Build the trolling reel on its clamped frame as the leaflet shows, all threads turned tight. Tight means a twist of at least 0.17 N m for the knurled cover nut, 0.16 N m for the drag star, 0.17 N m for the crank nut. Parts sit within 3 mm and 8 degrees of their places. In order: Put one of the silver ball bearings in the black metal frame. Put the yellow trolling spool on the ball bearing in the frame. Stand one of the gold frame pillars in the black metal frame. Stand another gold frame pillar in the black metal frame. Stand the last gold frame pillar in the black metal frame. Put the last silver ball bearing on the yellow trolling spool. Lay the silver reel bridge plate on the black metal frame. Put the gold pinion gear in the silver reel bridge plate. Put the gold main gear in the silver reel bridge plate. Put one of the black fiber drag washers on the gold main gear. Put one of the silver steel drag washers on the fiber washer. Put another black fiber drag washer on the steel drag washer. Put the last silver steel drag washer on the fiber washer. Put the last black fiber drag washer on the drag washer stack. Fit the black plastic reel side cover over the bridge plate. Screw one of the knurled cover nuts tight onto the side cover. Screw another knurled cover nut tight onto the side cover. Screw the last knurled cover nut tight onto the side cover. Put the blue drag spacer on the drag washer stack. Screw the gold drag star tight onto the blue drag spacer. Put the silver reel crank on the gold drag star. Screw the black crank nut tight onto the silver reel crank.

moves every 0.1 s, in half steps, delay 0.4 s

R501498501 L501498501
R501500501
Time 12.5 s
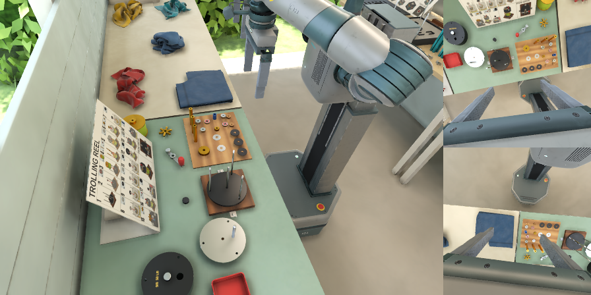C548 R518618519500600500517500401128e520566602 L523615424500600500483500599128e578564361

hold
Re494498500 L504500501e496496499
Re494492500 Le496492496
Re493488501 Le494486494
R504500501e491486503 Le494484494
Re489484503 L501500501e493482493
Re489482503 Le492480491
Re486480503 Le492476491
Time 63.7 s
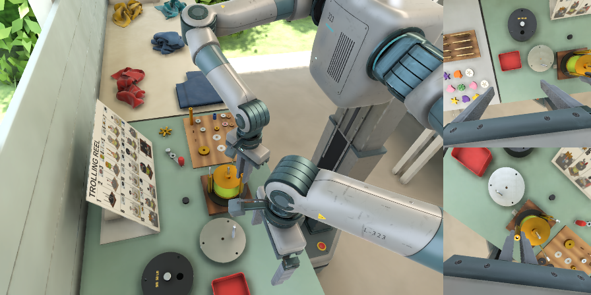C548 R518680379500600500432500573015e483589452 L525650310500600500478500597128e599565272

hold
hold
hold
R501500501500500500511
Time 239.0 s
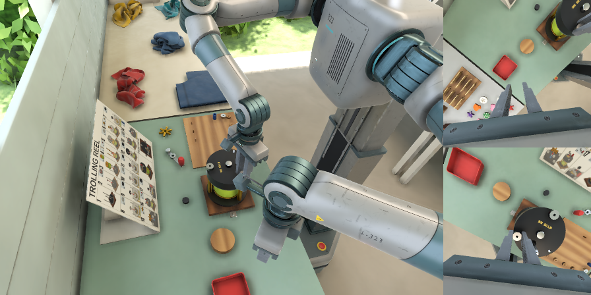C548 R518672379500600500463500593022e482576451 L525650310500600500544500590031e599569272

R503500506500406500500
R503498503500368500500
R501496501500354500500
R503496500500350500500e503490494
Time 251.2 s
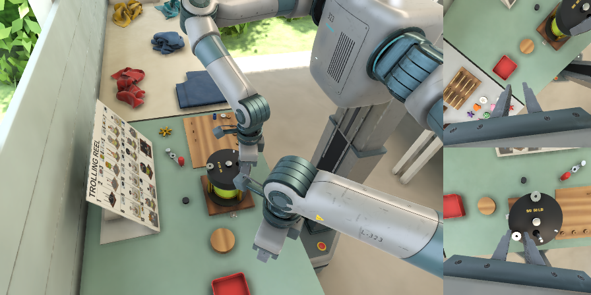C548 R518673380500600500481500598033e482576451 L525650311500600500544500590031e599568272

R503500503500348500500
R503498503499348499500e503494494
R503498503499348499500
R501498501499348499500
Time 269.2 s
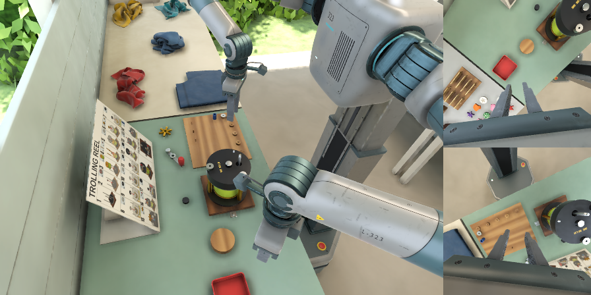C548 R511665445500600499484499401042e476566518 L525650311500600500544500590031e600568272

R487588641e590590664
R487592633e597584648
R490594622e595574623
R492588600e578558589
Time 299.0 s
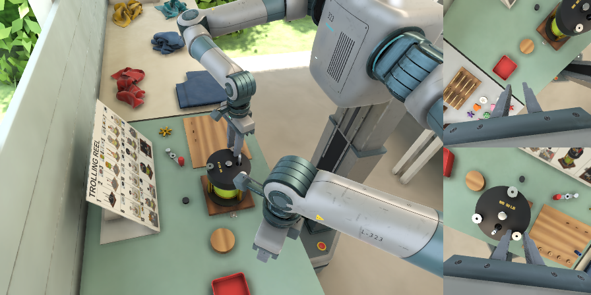C548 R512673406500600500433500574033e476599483 L525650310500600500544500590031e599568272

R500498503500348500500
R500498503500348500500
R500498503500348500500e496458490
R503498503500348500500
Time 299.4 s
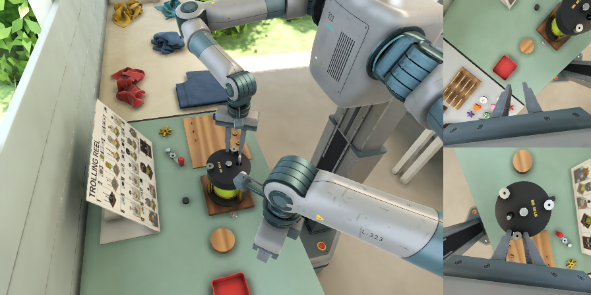C548 R512673406500600500400500498033e475592482 L525650310500600500544500590031e599568272

R503498503500348500500
R503498503501348499500
R501498501500348500500
R501498501500348500500
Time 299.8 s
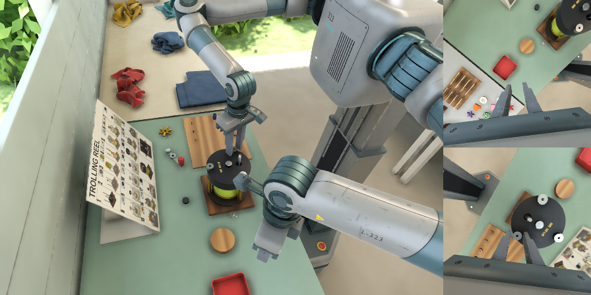C548 R512673406500600500436500423033e475586480 L525650310500600500544500590031e599568272

R501498501500348500500
R501498504500348500500e502470487
R501498504500348500500
R500498503500348500500
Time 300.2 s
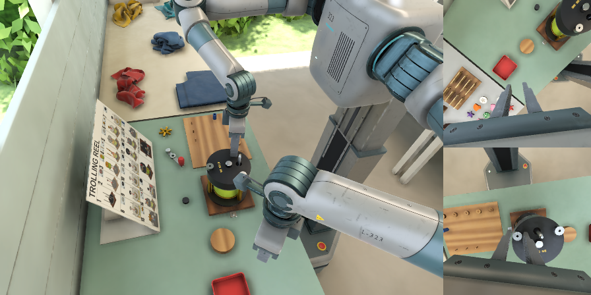C548 R512673406500600500516500401033e474581479 L525650310500600500544500590031e599568272

R501498501500354500500
R501498501500422500500
R503498503500512500485
R501498504500588500500e500512503
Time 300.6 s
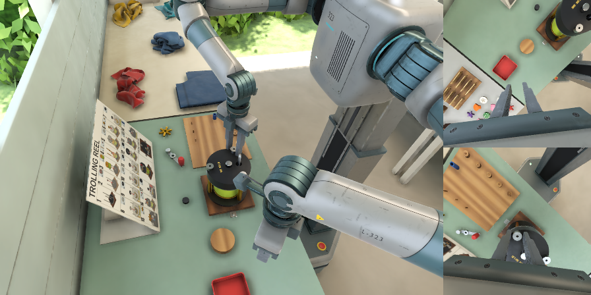C548 R512673406500600500585500448033e475577477 L525650310500600500544500590031e599568272

R501498504500626500500
R501498504500640500500
R501498504500644500500
R501498504500644500500
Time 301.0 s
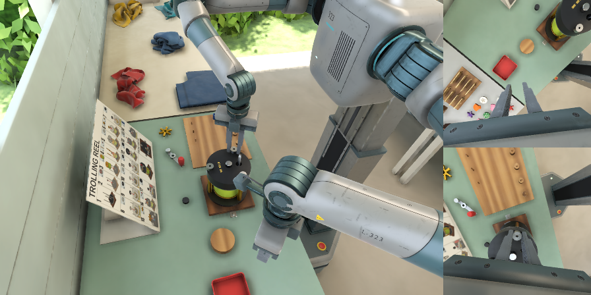C548 R512673406500600500592500462023e475576477 L525650310500600500544500590031e599568272

R501498504500644500500
R501498504500644500500e501530507
R501498504500644500500
R501498504500644500500
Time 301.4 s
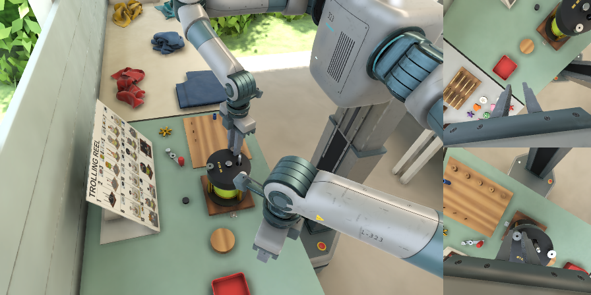C548 R512673406500600500538500407023e474580478 L525650310500600500544500590031e599568272

R501498504500644500500e501528507
R501498504500644500500
R501498504500644500500
R501498504500644500500
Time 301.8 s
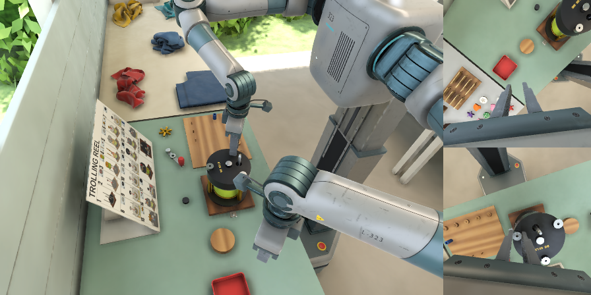C548 R512673406500600500459500409023e475585480 L525650310500600500544500590031e599568272

R501498504500644500500
R501498504500644500500e504532507
R501498504500644500500
R501498504500644500500
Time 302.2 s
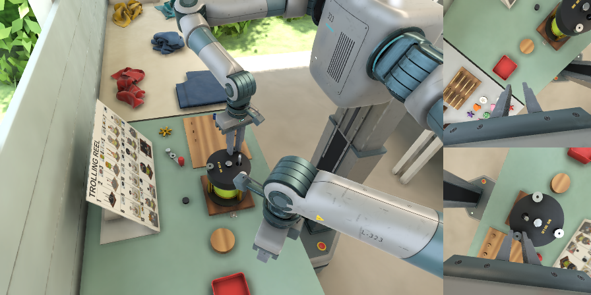C548 R512673406500600500406500467023e475590481 L525650310500600500544500590031e599568272

R501498504500642500500
R501498504500608500500
R501498504500564500500
hold
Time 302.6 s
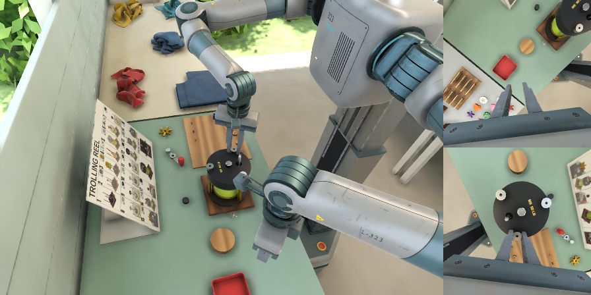C548 R512673406500600500411500546023e476596483 L525650310500600500544500590031e599568272

hold
hold
hold
R501498504500544500490
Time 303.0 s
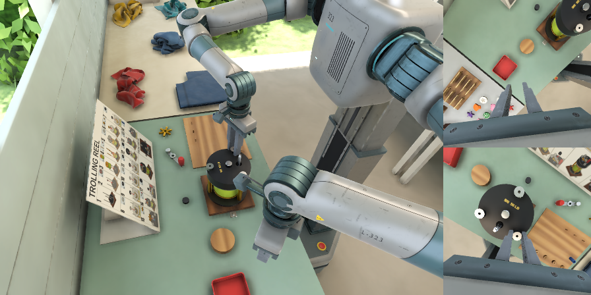C548 R512673406500600500442500581023e477600483 L525650310500600500544500590031e599568272

R501498504500584500500e504520504
R501498504500600500500
R501498504500592500500
R501498504500580500500
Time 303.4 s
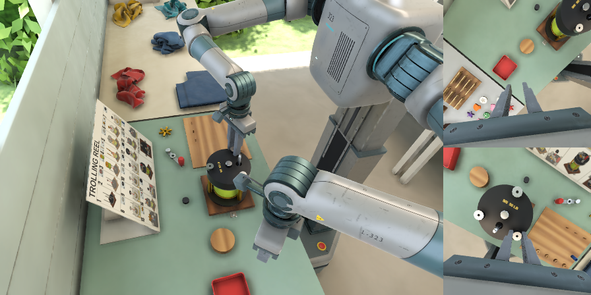C548 R512673406500600500447500585023e477600483 L525650310500600500544500590031e599568272

R501498504500574500500
R501498504500572500500
R501498504500570500500
R501498504500570500500e504518504
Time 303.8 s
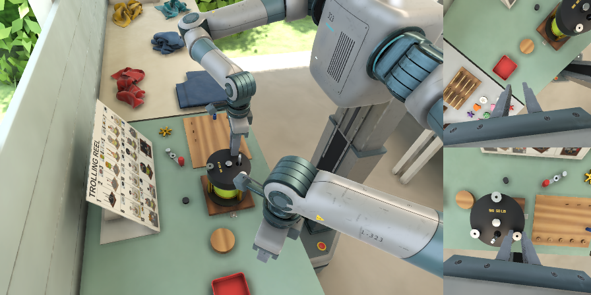C548 R512673406500600500497500600022e478604484 L525650310500600500544500590031e599568272

R501498504500568500500
R501500504500550500500
hold
hold
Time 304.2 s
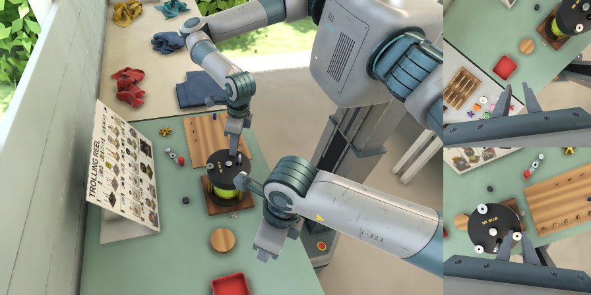C548 R512673406500600500536500593022e479608485 L525650310500600500544500590031e599568272

hold
hold
hold
R503498503500502500511
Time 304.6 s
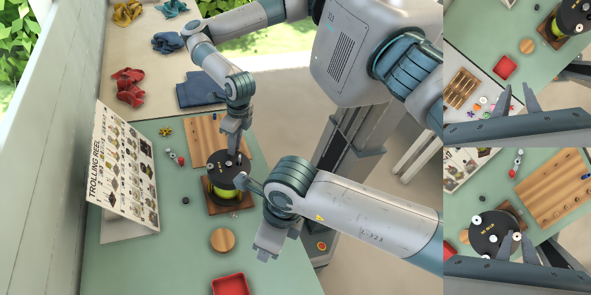C548 R512673406500600500554500584022e479610485 L525650310500600500544500590031e599568272

hold
R503498503
hold
R501492501
R501480501
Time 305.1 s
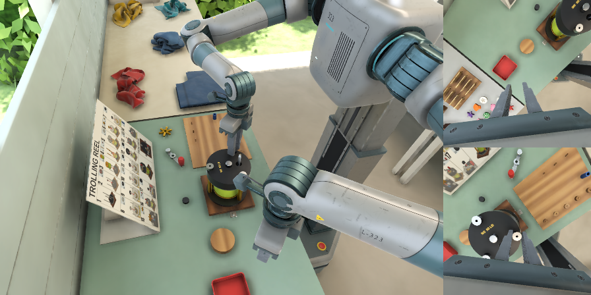C548 R512673406500600500555500584033e479610485 L525650310500600500544500590031e599568272

R500464511
R497450525
R489452555
R483470592
R477496623
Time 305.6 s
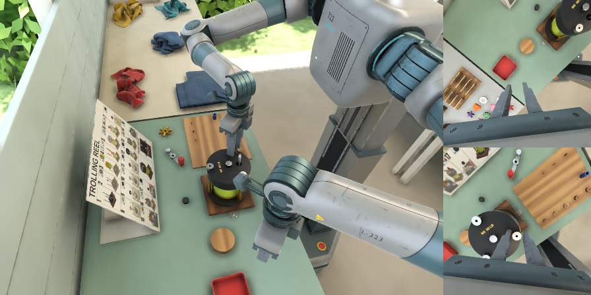C548 R512672406500600500555500583033e479608485 L525650310500600500544500590031e599568272

R474514643e508498651
R473528650e519498663
R473536652e532498667
R474542651e545502669
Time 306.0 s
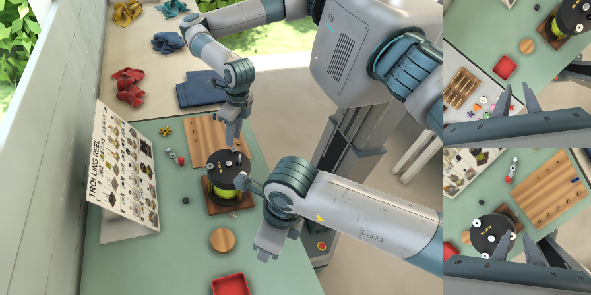C548 R510665416500600500555500583033e477605497 L525650310500600500544500590031e599568272

R476548650e556502666
R474550648e566498662
R473556647e576494655
R474560645e584492647
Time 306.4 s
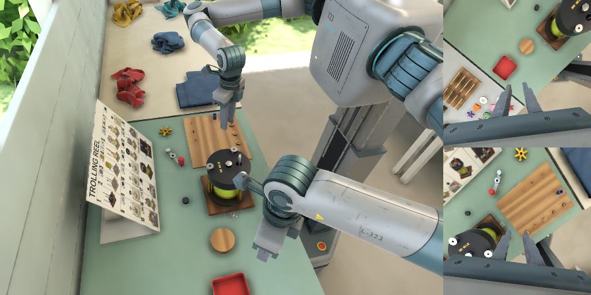C548 R505670440500600499555500583033e482605525 L525650311500600500544500590031e600568272

R474564643e587488633
R476570635
R479572624
R482572602
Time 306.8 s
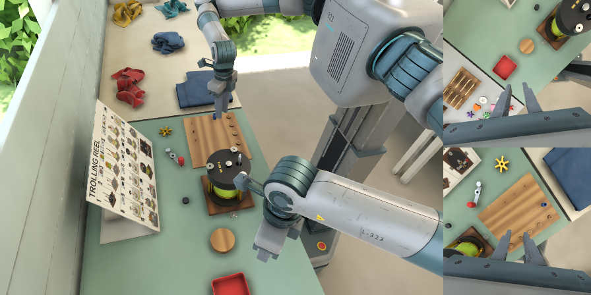C548 R500679463500600500555500583033e493605551 L525650311500600500544500590031e600568272

R488570576
R492560549
R495546527
R500528511
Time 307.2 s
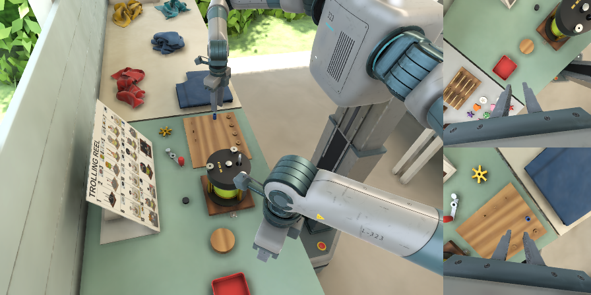C548 R496690485500600500555500583033e507603568 L525650311500600500544500590031e600568272

R500514503
hold
hold
hold
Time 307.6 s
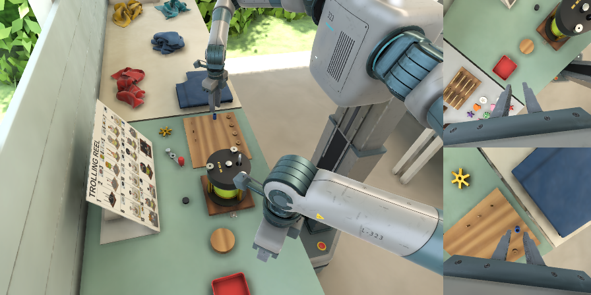C548 R495700493500600500555500583033e511605572 L525650311500600500544500590031e599568272

hold
hold
R501498499
hold
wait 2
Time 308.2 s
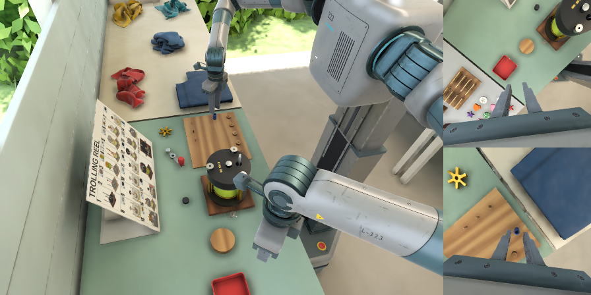C548 R495701493500600500555500583033e511606572 L525650311500600500544500590031e599568272

R503506500
R503514500
R503528500e494510491
R501538501e494514489
R501540501
R501538501
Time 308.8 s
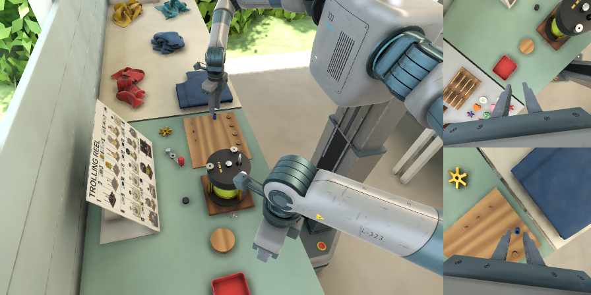C548 R495701493500600500555500583033e511606571 L525650311500600500544500590031e599568272

R501526501
R503518503500500500467
hold
hold
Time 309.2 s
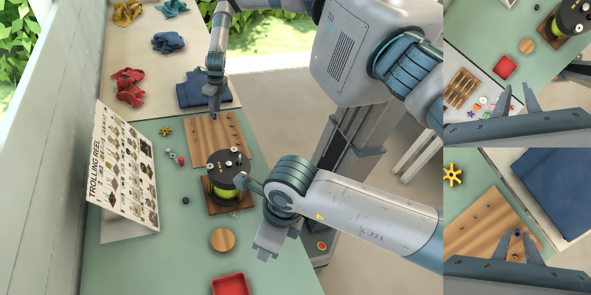C548 R495707492500600500555500583033e511609570 L525650311500600500544500590031e600568272

hold
hold
hold
R503486500
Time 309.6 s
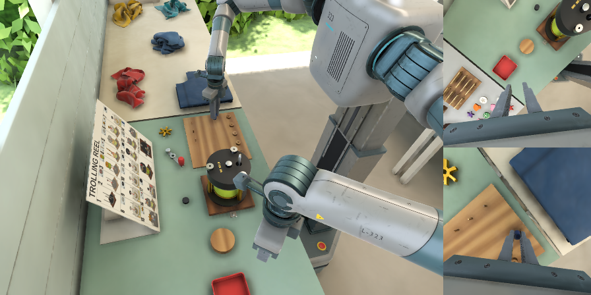C548 R495710493500600500555500583016e511610569 L525650311500600500544500590031e600568272

R503470497
R503446489500498500500
R507426473500494500500
R512410449500492500500e464476474
R518398424500490500500e445480453
R524396398500488500500e427486426
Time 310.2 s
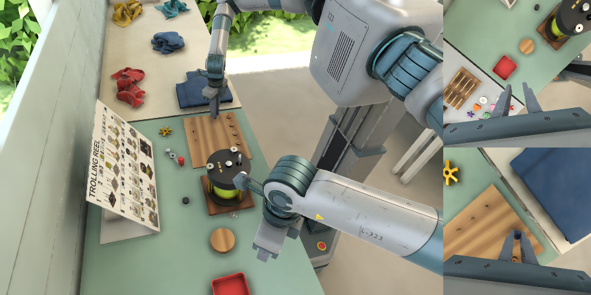C548 R495707492500600500555500584016e511608570 L525650311500600500544500590031e599568272

R527396384500486500500e416488403
R530402373500484500500
R533408367501484499500
R534414363501482499500
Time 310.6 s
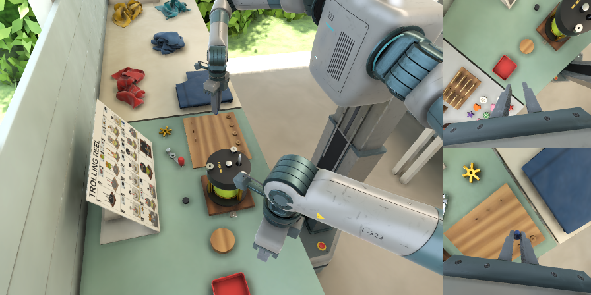C548 R498689479500600500550500587016e503605564 L525650311500600500544500590031e599568272

R533418359500482500500e419484339
R533422359500482500500e428478335
R533426356499484499500e440472330
R534432355499484499500e453472328
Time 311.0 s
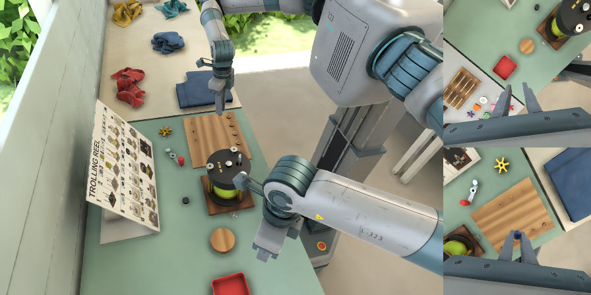C548 R502676460500600500543500590016e489604543 L525650311500600500544500590031e599568272

R534436352499484499500e465468324
R536440351499484501500
R537446352499484501500
R536456356499486501500
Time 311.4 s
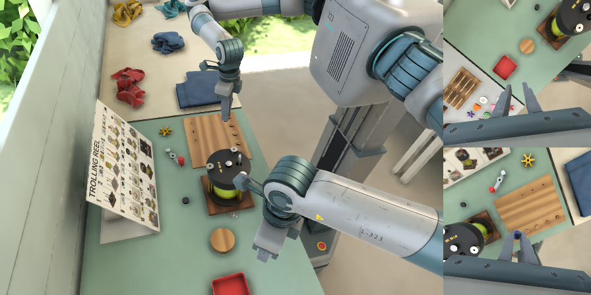C548 R506664436500600501534499594016e478600515 L525650310500600500544500590031e600568272

R531468366497486500500
R527488387497490500500
R522504411497492500500
R515518446
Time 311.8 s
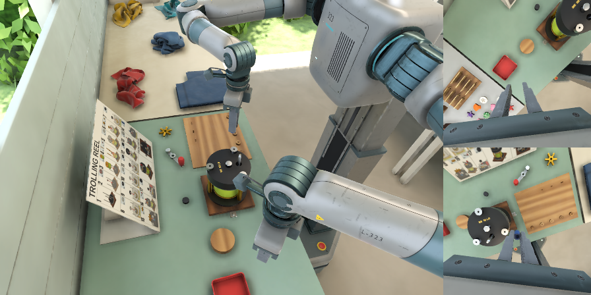C548 R512655411500600501525499597016e475595487 L525650310500600500544500590031e599568272

R507522473
R504516493
R503508500500498500500
hold
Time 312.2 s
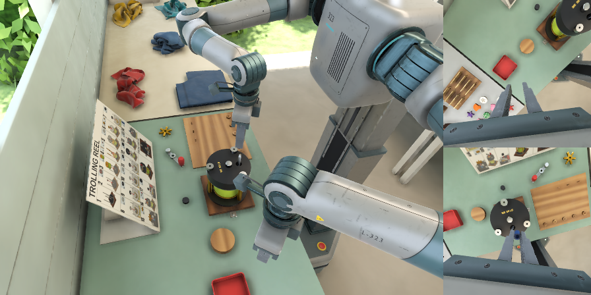C548 R516655395500600500520500598016e478595470 L525650310500600500544500590031e599568272

hold
R501498501
R501498501
R501500501
